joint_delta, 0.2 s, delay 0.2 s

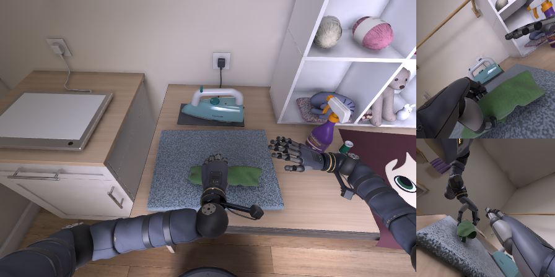R joints 22 43 -30 63 145 -84 -115, 480 -231 813, 15 82 -56, -3 57 82, 30, tips 55 104 74, 27 143 97, 4 154 102, -18 145 98, -40 122 85. L joints 28 16 -79 112 -34 -84 78, 453 -43 811, 49 -8 -87, -87 5 -49, 46, tips 16 -15 124, 21 -76 125, 4 -76 125, -12 -75 121, -28 -90 109. Torso joints 671. Base. Head 0 50. Camera 127 0 1378, 64 0 -77, 0 -100 0

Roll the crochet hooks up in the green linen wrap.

R500500500500500500500501t501500500i500500500m500500500r500500500 L506488544497645474453485t500489499i500506499m500503500r500501500l500500500 B500500500 E500499
